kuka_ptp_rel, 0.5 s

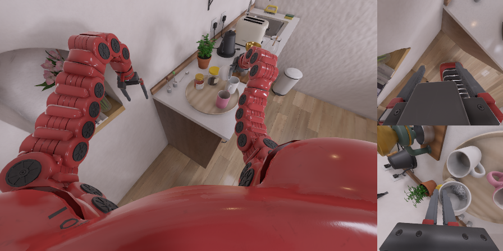R joints 46 21 -17 18 0 -31 -85, 789 -386 194, 71 3 -70, -64 43 -63, 9. L joints 51 35 -32 5 13 -38 19, 655 169 177, 0 0 -100, 0 -100 0, 80. Torso joints 728. Camera 152 -13 669, 50 -9 -86, -17 -98 0

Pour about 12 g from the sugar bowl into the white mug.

R: PTP_REL {A1 0.76, A2 2.84, A3 1.35, A4 -4.48, A5 3.75, A6 3.64, A7 2.38}
R: GRIP(0.0)
L: PTP_REL {A1 0.07, A2 -0.01, A3 -0.04, A4 0.02, A5 -0.01, A6 -0.02, A7 0.03}
